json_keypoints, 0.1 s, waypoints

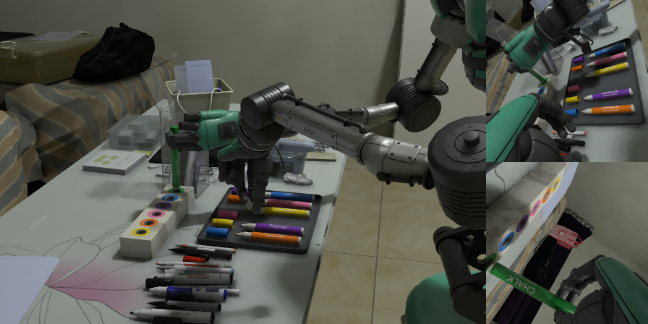R 720 -91 610, 90 -42 -15, 43 91 0, 13, tips 15 32 124, 24 60 126, 6 60 125, -10 43 56, -22 42 51. L 536 133 578, 0 0 -100, -45 89 0, 25, tips 15 -27 125, 24 -67 125, 6 -67 125, -9 -40 65, -21 -39 59. Base. Camera 415 1120 1016, 13 -93 -35, -99 -14 0
{"right": {"points": [612.4, -40.9, 627.8, 712.9, -106.1, 610.3, 726.8, -76.6, 610.4], "thumb": [14.9, 32.3, 124.2], "index": [23.8, 59.9, 125.9], "middle": [6.0, 60.0, 124.6], "ring": [-10.3, 42.8, 56.1], "little": [-22.1, 42.0, 50.9]}, "left": {"points": [535.6, 133.2, 698.5, 525.7, 152.9, 578.5, 545.9, 113.2, 578.5], "thumb": [15.0, -27.2, 124.5], "index": [24.1, -66.7, 125.2], "middle": [6.4, -66.8, 125.4], "ring": [-9.5, -40.1, 65.4], "little": [-21.3, -39.3, 59.2]}, "base": [0.0, 0.0, 0.000]}

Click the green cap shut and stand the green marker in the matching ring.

{"right": {"points": [612.3, -41.3, 627.1, 715.5, -101.0, 610.3, 724.1, -82.9, 610.3], "thumb": [15.3, 42.9, 121.3], "index": [22.9, 54.5, 124.1], "middle": [5.6, 54.7, 122.3], "ring": [-10.7, 42.3, 55.9], "little": [-21.7, 42.0, 50.8]}, "left": {"points": [536.1, 132.7, 698.8, 526.1, 152.8, 578.8, 546.6, 112.5, 578.9], "thumb": [15.0, -27.7, 124.3], "index": [24.0, -67.2, 125.7], "middle": [6.4, -67.3, 125.3], "ring": [-9.5, -40.2, 64.9], "little": [-21.4, -38.6, 59.4]}, "base": [0.0, 0.3, 0.000]}
